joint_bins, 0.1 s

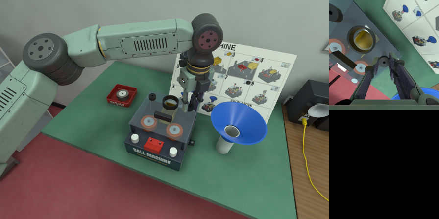R joints 27 114 93 66 66 98 -115, 510 -538 144, 0 0 -100, 36 -93 0, 25. Torso joints 543. Base. Camera 131 -409 556, 66 -7 -75, -8 -100 3

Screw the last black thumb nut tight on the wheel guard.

128 126 124 128 132 130 171 0 128 128 128 128
